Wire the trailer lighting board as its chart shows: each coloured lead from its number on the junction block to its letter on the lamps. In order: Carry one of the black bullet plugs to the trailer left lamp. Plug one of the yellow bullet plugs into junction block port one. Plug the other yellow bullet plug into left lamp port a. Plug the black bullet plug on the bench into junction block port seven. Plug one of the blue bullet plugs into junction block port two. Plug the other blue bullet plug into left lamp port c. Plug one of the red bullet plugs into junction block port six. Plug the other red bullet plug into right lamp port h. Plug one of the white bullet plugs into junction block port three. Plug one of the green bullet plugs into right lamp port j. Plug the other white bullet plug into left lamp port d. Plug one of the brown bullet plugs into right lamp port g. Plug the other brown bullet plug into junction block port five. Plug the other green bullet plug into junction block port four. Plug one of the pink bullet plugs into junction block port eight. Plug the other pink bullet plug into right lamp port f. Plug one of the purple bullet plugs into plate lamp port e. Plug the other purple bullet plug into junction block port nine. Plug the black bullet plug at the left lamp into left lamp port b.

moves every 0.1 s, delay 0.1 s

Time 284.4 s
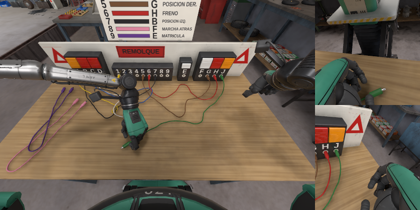C552 R588579328483597520576500564013t517527606i517567608m506543574r490540566l479539560e629533234 L473607289470593477440501580013t517472606i517433608m506457574r490460566l478461560e407528291 E500546

L499512499501500500500
L500508499
hold
hold
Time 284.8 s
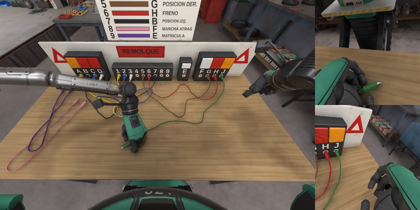C552 R588579328483597520576500564013t517527606i517567608m506543574r490540566l479539560e630533234 L473613289470593477440500580013t518473606i517433607m506457574r490460566l478461560e408531292 E500546

R500500500
hold
Lt499501501
Lt500495501i501504501
hold
Li501505500
Li500505500
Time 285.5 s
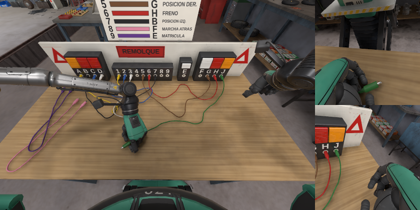C552 R588579328483597520576500564013t517527606i517567608m506543574r490540566l479539560e630533234 L473613289470593478440500580009t518470606i518436608m506457574r490460566l478461560e408531292 E500546

Li500505500
Lt499498500i500505500
L500500499t499497500i500505500
L500498500t499497500i500505500
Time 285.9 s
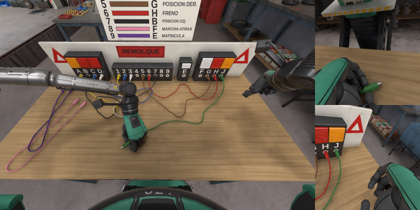C552 R588579328483597520576500564013t517527606i517567608m506543574r490540566l479539560e630533234 L473613289470593478440500580004t519468607i518441608m506457574r490460566l478461560e408531292 E500546

L500495500t500497498i501503498
L501491501t501489494i502510493m500500497r500500498l501500498
L502485501t501488493i502511492r500500497
L503481502t501492496i502508496m500500497l501500497
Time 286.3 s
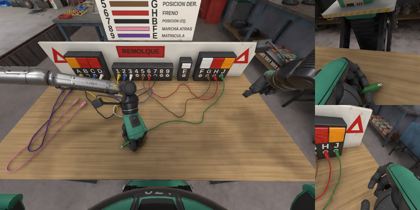C552 R588579328483597520576500564013t517527606i517567608m506543574r490540566l479539560e630533234 L473611289470593478440500580001t518466606i519443607m506457573r490460565l479461559e408530291 E500546

L503478502t501491496i502509496m500500497r500500497
L502477502m500500497r500500497l500500498
L501482501m500500497l500500498
L501490501m500500497r500500497l500500498
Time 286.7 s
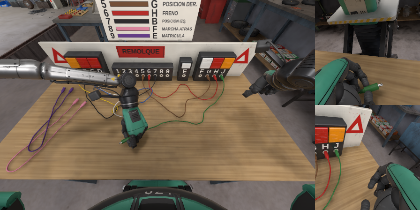C552 R588579328483597520576500564013t517527606i517567608m506543574r490540566l479539560e630533234 L474603289470593478440500580001t518466606i520444607m506456569r490460562l479460556e407527291 E500546

hold
Lm500500497r500499497l500499498
hold
L500498500
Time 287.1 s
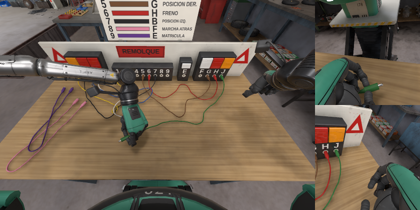C552 R588579328483597520576500564013t517527606i517567608m506543574r490540566l479539560e630533234 L474601290470593478440500580001t518466606i520444607m506456565r491459558l479460553e407526291 E500546

L500490504500505500500m500499498r499499498l500499498
L500481510500512500500
L500478521501523500500
L501480529501532500500t502489494i501510494r500498499
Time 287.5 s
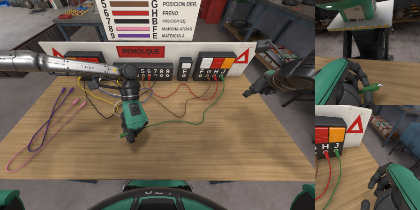C552 R588579328483597520576500564013t517527606i517567608m506543574r490540566l479539560e630533234 L474595294468593483453500588001t518466606i520444607m506455563r490458556l478459551e411523293 E500546

L501485533500537500500t502487493i501512493
L501489534500538500500t503485492i502514492
L500493534501538500500t502483490i502516490e536492511
L499495534501538500500t503481488i502517488e534484507
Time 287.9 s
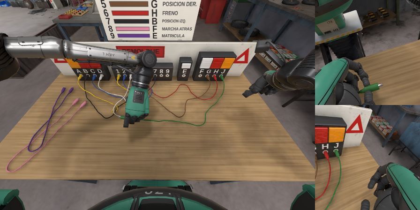C552 R588579328483597520576500564013t517527606i517567608m506543574r490540566l479539560e629533234 L474591306464593499496499600001t518465606i520444607m506455563r490457556l478459551e421522297 E500546

L499496535501539500500t503479487i504519487e533476503
L499497536501539500500e529478501
L499498537501538499500e521486500
L497500538501538499500e513493500
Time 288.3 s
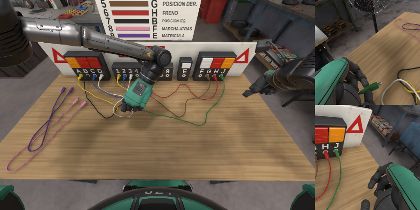C552 R588579328483597520576500564013t517527606i517567608m506543574r490540566l479539560e629532234 L474589320470593518546498589000t519465606i519444608m506455563r490457556l478459551e434514299 E500546

L497501539501539499500e507492500
Re500500500 L497503540500539499500e500499500
L497505542500538499500
L497506545500538499500
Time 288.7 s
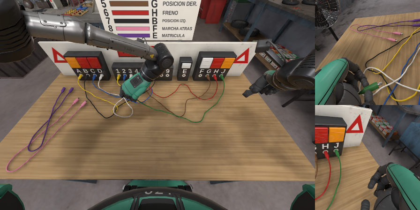C552 R588579328483597520576500564013t517527606i517567608m506543574r490540566l479539560e630533234 L473590337484594530584497554000t519465606i519444608m506455563r490457556l478459551e437513299 E500546

L497510550501538499500
L497512552501536499500
L497515546500526499500
L498516537500515500500e501517504
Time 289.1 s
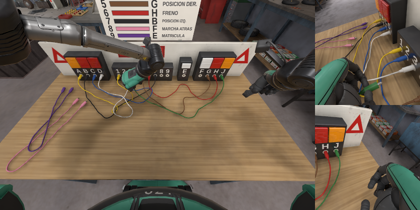C552 R588579328483597520576500564013t517527606i517567608m506543574r490540566l479539560e630533234 L473594356502594534600495508000t519465606i519444608m506455563r490457556l478459551e435514299 E500546

L499515524501506500500e501520504
L500512514e501516503
L500506506
Lt502483490i503515489m500499499l500499499
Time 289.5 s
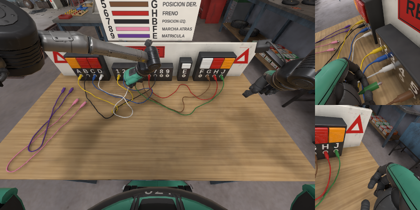C552 R588579328483597520576500564013t517527606i517567608m506543574r490540566l479539560e630533234 L473599365504594534600495500000t519465606i519444608m506455563r490457556l478459551e436520300 E500546

Lt502488494i503512493m500499498r500499499
Lt502491496i502509495
Lt501491496m500500499
L499501501499501500500m500500501r500501500
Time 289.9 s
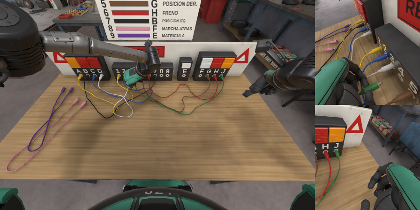C552 R588579328483597520576500564013t517527606i517567608m506543574r490540566l479539560e630533234 L473599365505594534600495500001t519466606i519444608m506454561r490456555l478458550e436521301 E500546

L499503505496501500500
L499505510493501500500e505513502
L499507513491501500500e508519503
L498507514491501500500t501489494i501510493e510519503
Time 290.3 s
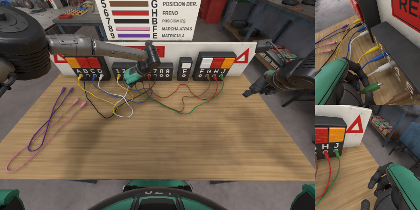C552 R588579328483597520576500564013t517527606i517567608m506543574r490540566l479539560e630533234 L473601368505596528600495499002t519466606i520444608m506454562r490457555l478458550e437523301 E500546

L499506512493501500500t501487493i501512492r499500501l500501501
L500503509496500500500t502485491i502514490
L500501504498500500500t502487493i501512492
Lt501491495i500509494l501500500
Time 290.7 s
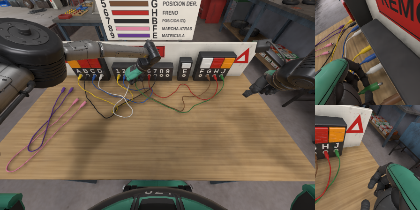C552 R588579328483597520576500564013t517527606i517567608m506543574r490540566l479539560e630533234 L472603372505598519600495498001t519465606i519444608m506454562r489457556l478459551e442529302 E500546

Lt501491496i502508495r500500499
hold
hold
L500499502501501500500
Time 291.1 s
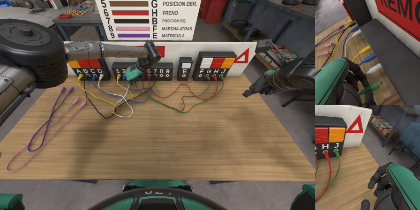C552 R588579328483597520576500564013t517527606i517567608m506543574r490540566l479539560e630533234 L472603372505598519600495498001t519465606i519444608m506454562r490457555l478458551e442529302 E500546

L500499506501502500500
L500499507
L500500506
L500500506
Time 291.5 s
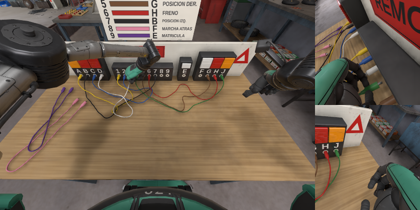C552 R588579328483597520576500564013t517527606i517567608m506543574r490540566l479539560e630533234 L472603374505598520600495497001t519466606i519444608m506454562r490457555l478458551e443529302 E500546

L500500506
L500499506
L499499507t501490495i502510494
L499500507t501487493i502512492
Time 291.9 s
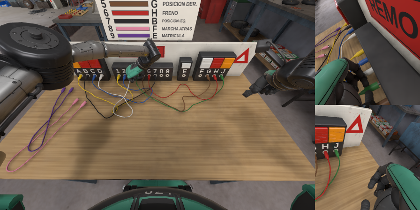C552 R588579328483597520576500564013t517527606i517567608m506543574r490540566l479539560e629533234 L472603377505598520600495497002t520466606i521444608m506454562r490457555l478458551e445531303 E500546

Lt501485492i501515489
Lt502483491i500518486
Lt504482490
Lt504480488i504520485
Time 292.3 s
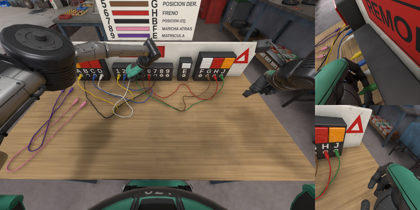C552 R588579328483597520576500564013t517527606i517567608m506543574r490540566l479539560e629533234 L472603377505598520600495497001t518465606i519444608m506454562r490457555l478458551e445531302 E500546

hold
L500500501
L500500500t503485492i503514490
L500500499t501496498i501505498
L500500498t500501500i500499500
L500501496502500500500t500502500
